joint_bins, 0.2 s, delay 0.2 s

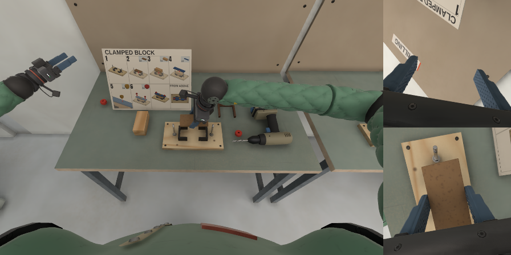R joints 64 40 -86 124 -121 70 -7, 598 -1 917, 15 33 -93, 99 0 16, 54. L joints 9 70 -20 101 6 24 -103, 792 512 1079, 79 -61 9, 61 75 -24, 89. Torso joints 765. Base. Head 0 54. Camera 134 4 1514, 58 0 -82, 0 -100 0

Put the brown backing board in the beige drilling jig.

128 128 128 128 128 128 128 115 157 134 96 136 58 130 204 201 128 128 128 128 128 128
